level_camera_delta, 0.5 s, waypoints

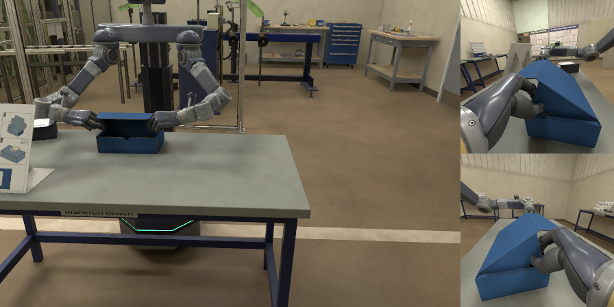R -531 497 1406, 61 70 36, 77 -43 -47, 3, tips 16 38 123, 25 57 126, 9 54 125, -10 43 56, -22 42 51. L -312 495 1403, -60 71 37, 79 43 44, 2, tips 16 -37 124, 24 -54 126, 9 -53 126, -10 -43 56, -22 -42 51. Base. Camera 601, 1 40 92, 100 -2 0

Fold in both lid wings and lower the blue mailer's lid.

R496502499500505501516t500489500i499511499m498512500r500499502l500500502 L501503500499499501498t497480493i496513495m496513492r500500500l501501501 B500500500
